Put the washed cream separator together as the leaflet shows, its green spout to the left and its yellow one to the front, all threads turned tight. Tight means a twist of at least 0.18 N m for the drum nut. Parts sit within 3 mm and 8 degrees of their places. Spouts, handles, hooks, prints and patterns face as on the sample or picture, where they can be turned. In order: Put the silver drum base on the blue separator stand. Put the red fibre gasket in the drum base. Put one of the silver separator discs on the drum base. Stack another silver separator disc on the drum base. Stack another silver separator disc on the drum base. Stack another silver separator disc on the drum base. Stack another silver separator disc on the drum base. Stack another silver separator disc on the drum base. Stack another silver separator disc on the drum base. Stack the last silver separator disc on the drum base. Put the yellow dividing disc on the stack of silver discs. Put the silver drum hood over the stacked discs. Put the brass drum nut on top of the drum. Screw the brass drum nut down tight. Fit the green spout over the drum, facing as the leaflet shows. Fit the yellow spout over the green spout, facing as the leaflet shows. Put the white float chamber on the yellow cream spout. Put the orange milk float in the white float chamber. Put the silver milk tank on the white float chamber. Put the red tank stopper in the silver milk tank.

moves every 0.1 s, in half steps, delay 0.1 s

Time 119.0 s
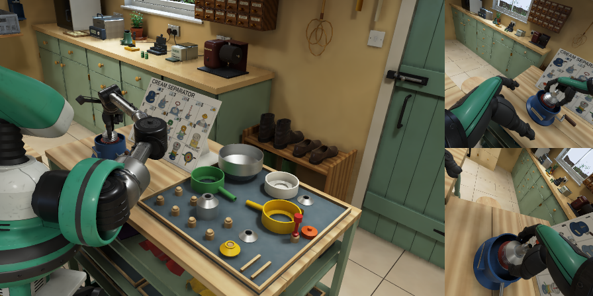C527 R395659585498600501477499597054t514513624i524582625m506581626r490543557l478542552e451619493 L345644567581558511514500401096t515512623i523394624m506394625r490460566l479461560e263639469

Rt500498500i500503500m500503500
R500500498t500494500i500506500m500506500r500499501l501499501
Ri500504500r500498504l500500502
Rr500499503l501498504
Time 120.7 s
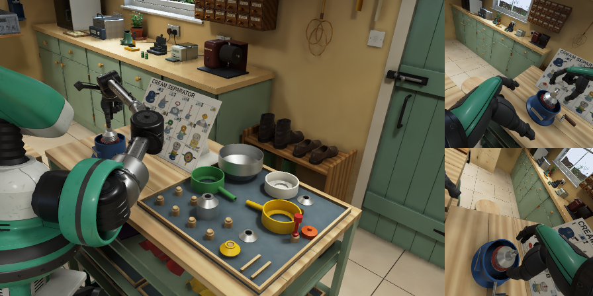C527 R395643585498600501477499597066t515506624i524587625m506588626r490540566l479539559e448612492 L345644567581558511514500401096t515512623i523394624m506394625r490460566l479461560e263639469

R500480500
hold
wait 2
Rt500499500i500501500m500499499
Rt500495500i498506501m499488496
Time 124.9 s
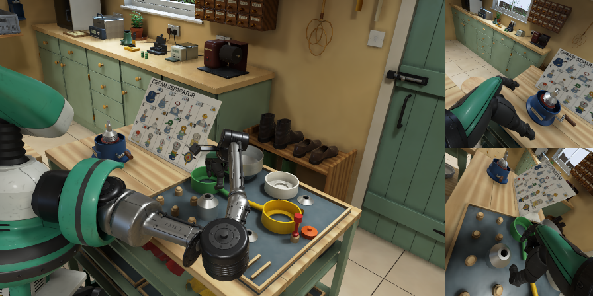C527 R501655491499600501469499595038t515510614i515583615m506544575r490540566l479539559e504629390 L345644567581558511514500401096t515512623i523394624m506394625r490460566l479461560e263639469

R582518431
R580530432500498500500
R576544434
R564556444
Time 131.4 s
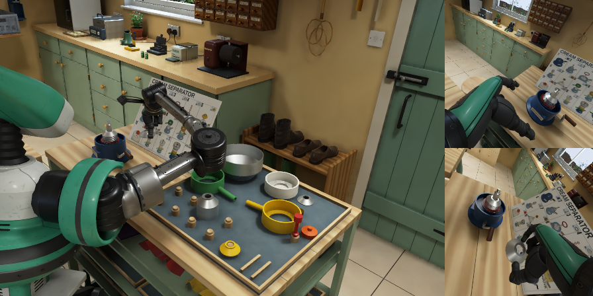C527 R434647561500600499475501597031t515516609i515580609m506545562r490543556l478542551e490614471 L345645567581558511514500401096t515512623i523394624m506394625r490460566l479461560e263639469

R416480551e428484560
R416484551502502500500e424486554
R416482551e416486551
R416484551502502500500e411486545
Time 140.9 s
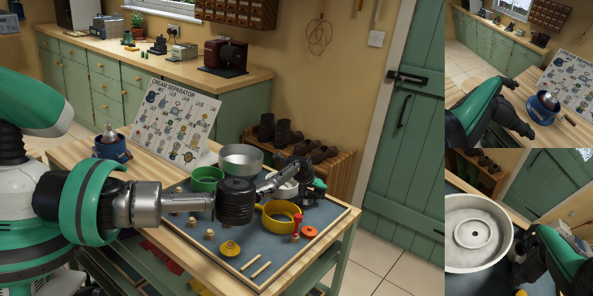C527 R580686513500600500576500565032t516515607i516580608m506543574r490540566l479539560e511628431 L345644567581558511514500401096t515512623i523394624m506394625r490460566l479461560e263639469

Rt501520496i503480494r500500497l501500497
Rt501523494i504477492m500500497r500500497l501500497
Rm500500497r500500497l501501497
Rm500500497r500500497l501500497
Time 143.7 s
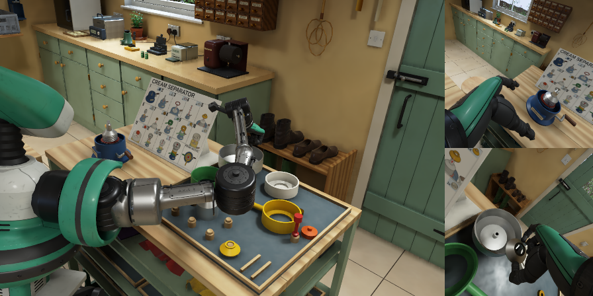C527 R521648536501600500553500585031t516516609i515580609m506544563r490543556l478542551e510620433 L345644567581558511514500401096t515512623i523394624m506394625r490460566l479461560e263639469

R409494533500486502500
R409492533500486500500
R409494533500486500500
R409494535500486502500
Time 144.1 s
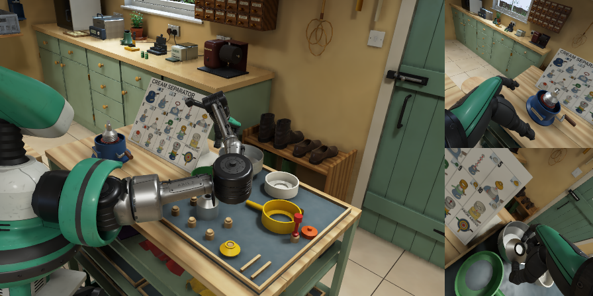C527 R501647544500600500543500590031t516516609i515580609m506544563r490543556l478542551e508617441 L345644567581558511514500401096t515512623i523394624m506394625r490460566l479461560e263639469

R409492535500484502500
R407494533500484500500e481486547
R409494533500486500500e476482549
R409492533500486500500e475482547
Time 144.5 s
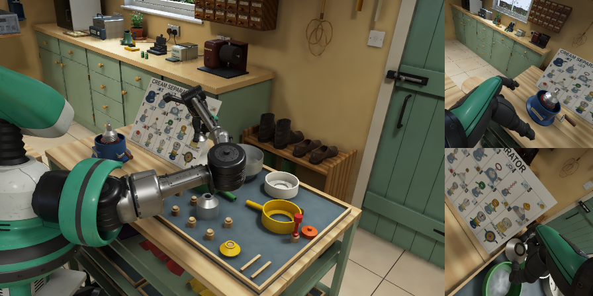C527 R484646551500600500534500594031t516516609i515580609m506544563r490543556l478542551e505616448 L345644567581558511514500401096t515512623i523394624m506394625r490460566l479461560e263639469

R409492535502486500500
R409494535502486500500
R409494533500486502500
R409492533500486502500
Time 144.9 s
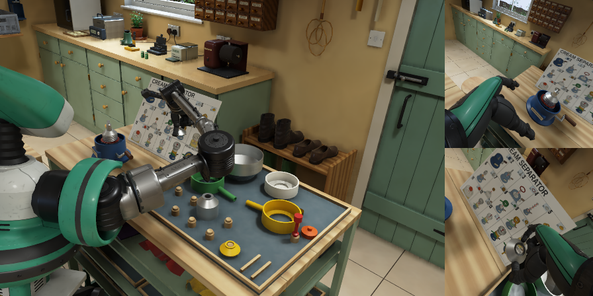C527 R462644560500600500523500597031t516516609i515580609m506544563r490543556l478542551e497612462 L345644567581558511514500401096t515512623i523394624m506394625r490460566l479461560e263639469

R409492533500488500500e454486553
R407492533500488500500e450486550
R409492535502488500500e446490550
R409492535502488500500e440488550
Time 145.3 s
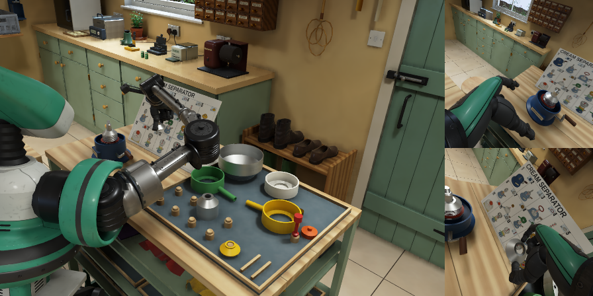C527 R442642568500600500514500599031t516516609i515580609m506544563r490543556l478542551e486610474 L345644567581558511514500401096t515512623i523394624m506394625r490460566l479461560e263639469

R409494533500488500500e437488546
R409494533500488500500
R409490535502490500500
R409494535502492500500
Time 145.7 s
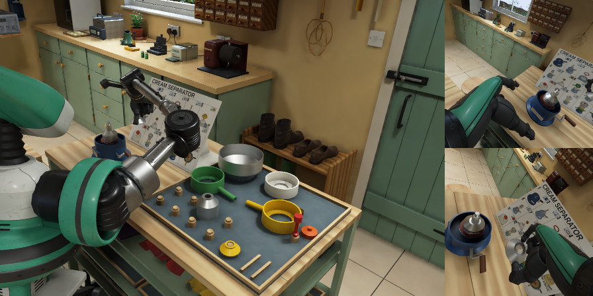C527 R422641575500600499505501600031t516516609i515580609m506544563r490543556l478542551e471608484 L345644567581558511514500401096t515512623i523394624m506394625r490460566l479461560e263639469

R407494535502492502500
R409498533502490502500
R415506531502492500500e413500525
R425512528502494500500e419500518
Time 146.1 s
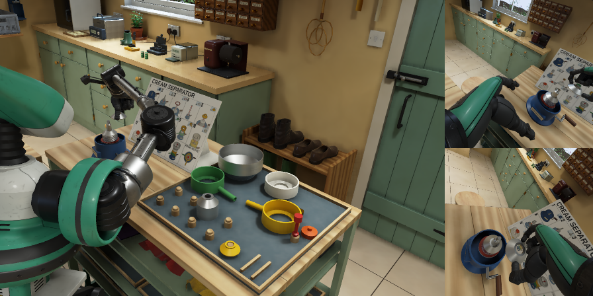C527 R403641583500600499499501600031t516516609i515580609m506544563r490543556l478542551e452608491 L345644567581558511514500401096t515512623i523394624m506394625r490460566l479461560e263639469

R447520518502496500500
R474524509
R494516504
hold
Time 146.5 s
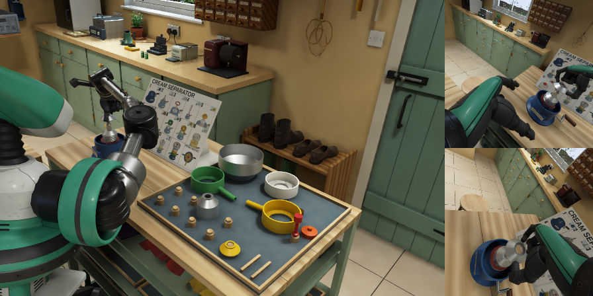C527 R395645586500600500497500600031t516516609i515580609m506544563r490543556l478542551e445610492 L345644567581558511514500401096t515512623i523394624m506394625r490460566l479461560e263639469

hold
hold
hold
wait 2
R500518496
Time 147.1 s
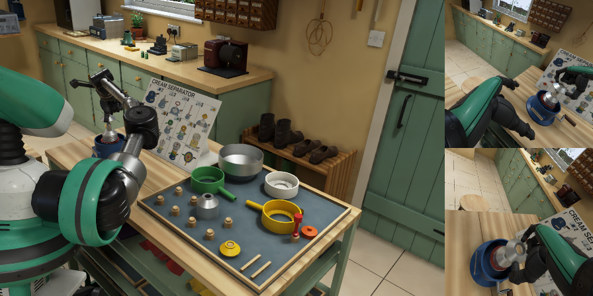C527 R395645586500600500497500600031t516516609i515580609m506544563r490543556l478542551e445610492 L345644567581558511514500401096t515512623i523394624m506394625r490460566l479461560e263639469

R500536494498498500500
R500538496
R500528498
R500526500t500523491i504476491
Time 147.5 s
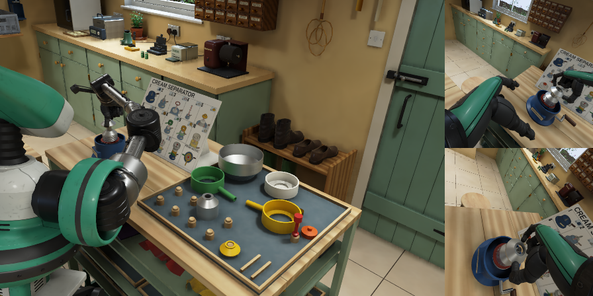C527 R395652585500600499496501600031t516516609i515580609m506544563r490543556l478542551e447613493 L345644567581558511514500401096t515512623i523394624m506394625r490460566l479461560e263639469

R500526500
R500526498
R500522498t500517495i503481494
R500512500t500506499i501493499
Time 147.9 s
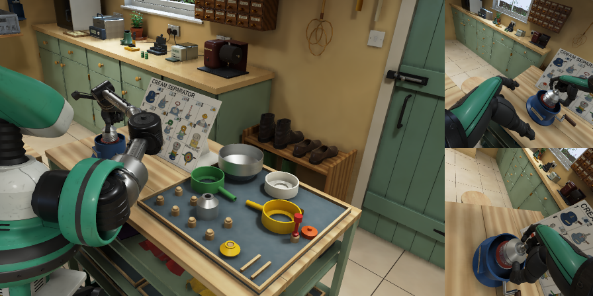C527 R395658585500600499496501600031t514517609i515580610m506544563r490543556l478542551e448616493 L345644567581558511514500401096t515512623i523394624m506394625r490460566l479461560e263639469

Rt501499501i500500501
Rt500499502i500502502
Rt500498504i500503504
Rt501497505i500504504
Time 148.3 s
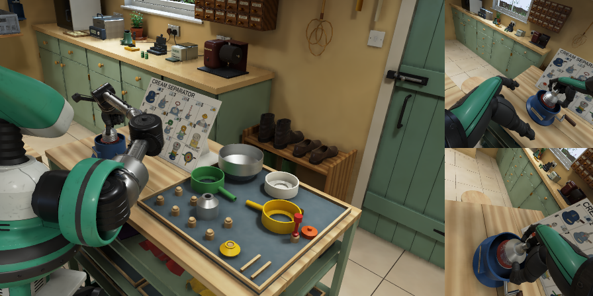C527 R395659585500600499496501600032t514516611i515581611m506545563r490543556l478542551e448616493 L345644567581558511514500401096t515512623i523394624m506394625r490460566l479461560e263639469

R500500498t501499504i500503505
hold
Rt500500501
Rt500499501
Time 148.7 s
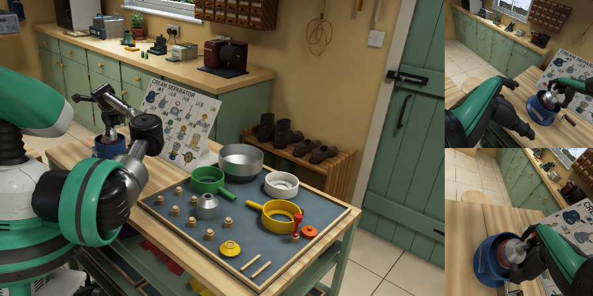C527 R395659585500600499496501600036t515514616i515585617m506545563r490543556l478542551e448616493 L345644567581558511514500401096t515512623i523394624m506394625r490460566l479461560e263639469

hold
hold
R500476500
R500450500
R500430500500500498500t500499500i500501501m500499502r500499501l500499501
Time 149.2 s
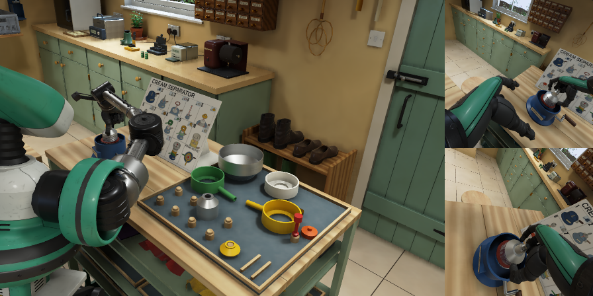C527 R395656585500600499496501600037t515513616i515585617m506545563r490543556l478542551e448616493 L345644567581558511514500401096t515512623i523394624m506394625r490460566l479461560e263639469

R500428500t500498500m500499506r500499502l501497503e480466495
R500440500t500497501r500498506l500499504e482468495
R500462500t500497501m500500506r500499504l501498504
R500480500m500500506r500499507l501499506
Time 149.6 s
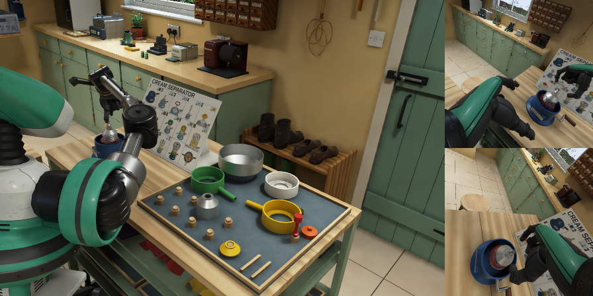C527 R395642585500600499496501600040t515510617i515586618m506543569r490541561l478540555e444608492 L345644567581558511514500401096t515512623i523394624m506394625r490460566l479461560e263639469

Rt500498500i500499500r500499505l501499504
Rr500499503
Rr500500502l500500501
Rr500500501l500500501
Rt500498502i500503503m500500505
Rt501492505i503510506m499505523
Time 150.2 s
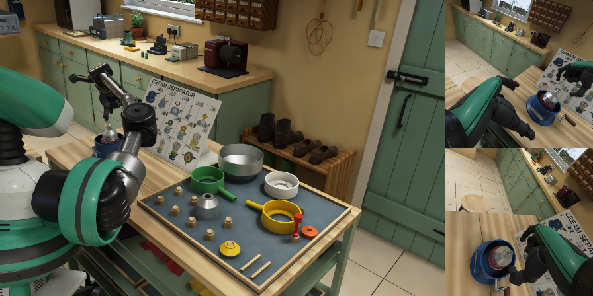C527 R395641585500600499496501600041t515508617i515585618m506543574r490540566l479539559e443608492 L345644567581558511514500401096t515512623i523394624m506394625r490460566l479461560e263639469

Rt500486506i505514506m498528543
Rt499483504i507515503m500552543
Rt500489501i506508501m501554525
Rt501494499i504504499m502533506
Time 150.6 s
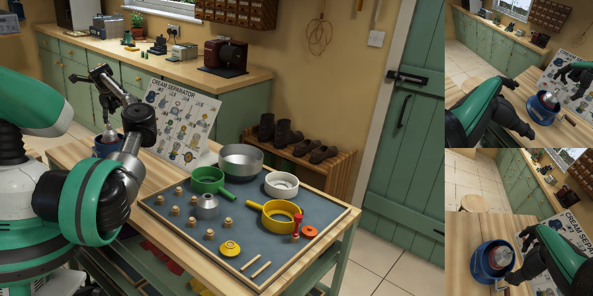C527 R395641585500600499496501600077t515494624i520601625m504569618r490540566l479539559e443608492 L345644567581558511514500401096t515512623i523394624m506394625r490460566l479461560e263639469

Rt500498499m501516500
hold
Ri500501500
Rt500502501i500499501m500499500
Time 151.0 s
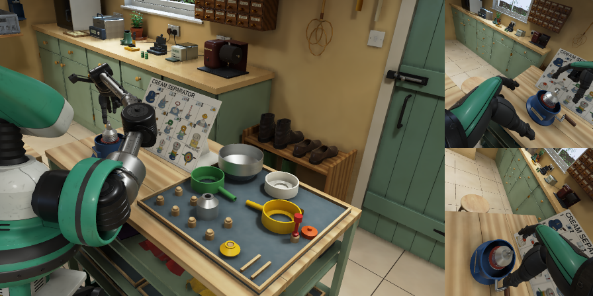C527 R395641585500600499496501600096t515488623i524605624m506605625r490540566l479539559e443608492 L345644567581558511514500401096t515512623i523394624m506394625r490460566l479461560e263639469

R510502486t500513502i500489502m500493500
R527506467500498500500t500518501i500484501m500488500
R550510448500494500500t500514501m500488500
R564514430500492502500t500505500i500491499m500488500
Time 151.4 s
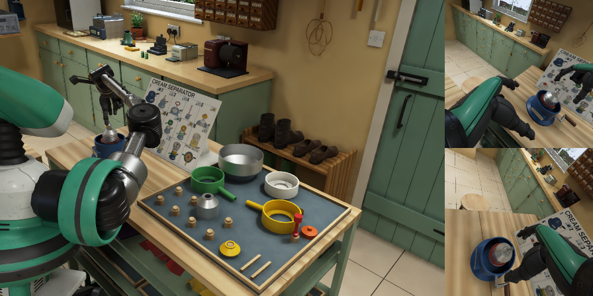C527 R399642580501600499495501600077t515502624i524592626m506596625r490540566l479539559e456608490 L345645567581558511514500401096t515512623i523394624m506394625r490460566l479461560e263639469

R573516418498490502500t500504500m500495500e621502454
R573516414498488500500m500495500e614508445
R573516414498486500500t500505500i500498500m500499500e604512439
R573516416498484500500t500513499i499493500m500494499r500500498l500501498
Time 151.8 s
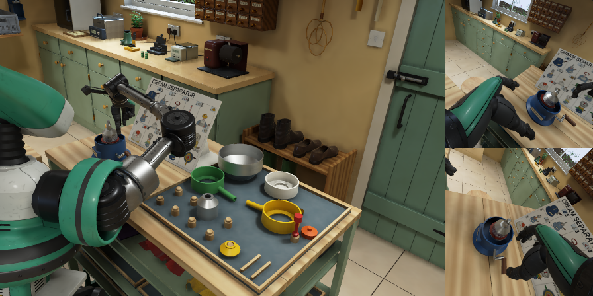C527 R414645563500600500488500599064t515508624i524586625m506588625r490540566l479539559e480610479 L345644567581558511514500401096t515512623i523394624m506394625r490460566l479461560e263639469

R573516416498484500500t500502500i500498500m500499500r499500500l501500500
R573518416498484500500t500497500i500502500m500499500r500500501l500500501
R573516416498482502500r500500501
R573516416498482500500
